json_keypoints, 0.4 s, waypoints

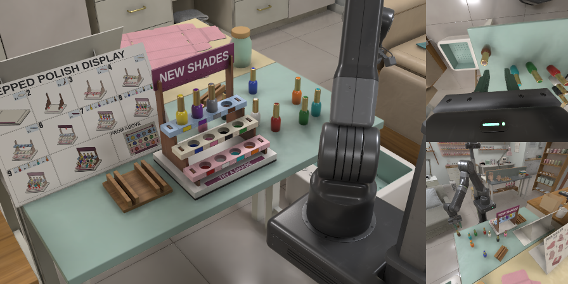R 356 -466 130, 22 -2 -97, 11 99 0, 33. Base. Camera -408 765 921, 62 -53 -58, -67 -74 -3
{"arm": {"points": [329.7, -463.8, 247.4, 353.3, -492.6, 130.3, 359.3, -439.8, 130.5]}, "base": [0.0, 0.0, 0.000]}

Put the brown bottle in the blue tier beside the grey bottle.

{"arm": {"points": [316.8, -494.7, 236.6, 340.3, -524.3, 119.7, 346.4, -471.4, 119.6]}, "base": [-0.1, -0.1, 0.000]}
